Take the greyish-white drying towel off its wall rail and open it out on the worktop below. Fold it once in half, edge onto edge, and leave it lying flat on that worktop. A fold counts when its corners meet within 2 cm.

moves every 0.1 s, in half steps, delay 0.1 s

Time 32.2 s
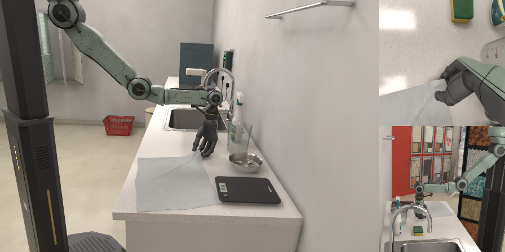C519 R516628535453568444543573553023t520535648i527577650m505578649r484578645e447558543

R525498532
R525484528
R518468523
R512450514
R504442506
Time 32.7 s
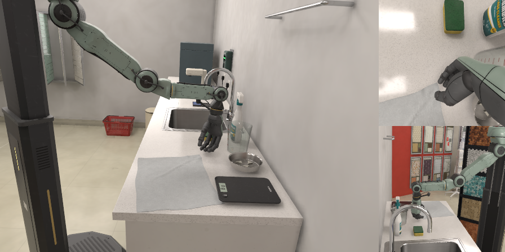C519 R522624543454568443543573553023t520535648i527577650m505578649r484579645e455550547

R501452503
R499472502
R500488500
hold
hold
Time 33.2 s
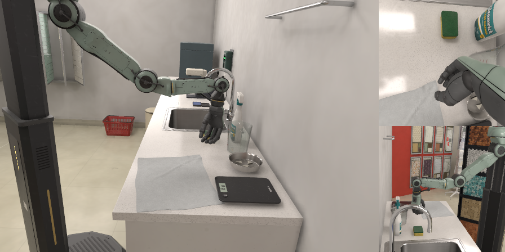C519 R522615543454568444543573553023t520535648i527577650m505578649r484579645e454551548

hold
R495498487500506500500t500499500i500501500
R490496472501518498500t500497500i500503500m500502500r500502500
R480496446501536498500
R471496420502550496500m500502500r500502500
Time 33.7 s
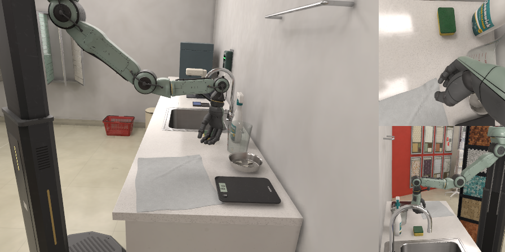C519 R521614539449569449549572549026t520534648i527579650m505579649r484580646e453552546

R462494399500564496500t500497500i500503500m500503500r500503500
R454492387500572496500
R452492382502574496500t500496500i500504500m500504500r500504500
R450494381502574496500t500498500i500502500r500502500
R450496381500574496500t500495500i500504500m500505500r500504500
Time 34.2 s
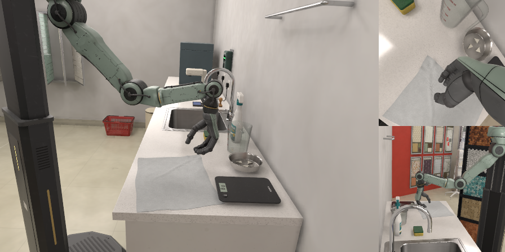C519 R508612512432572490572569509035t519529648i527583650m505583649r484584646e444561528

R449500380499574497500t500498500i500502500m500502500r500502500
R448504382499572497500t500496500i500503500m500503500r500503500
R446506382499570497500r500502500
R445508383498570499500
R445510383498570499500
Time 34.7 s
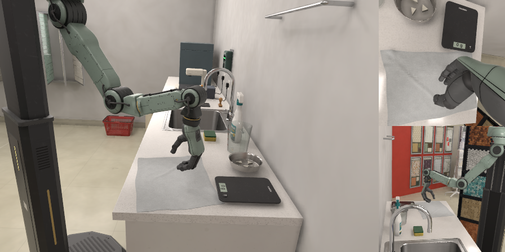C519 R494613480444574536563567460043t519525648i527587650m505588649r484588646e432566511

R445514383496568498500
R443518384496568500500
R442518386497568501500
R441518388496568498500
R443520389496566498500
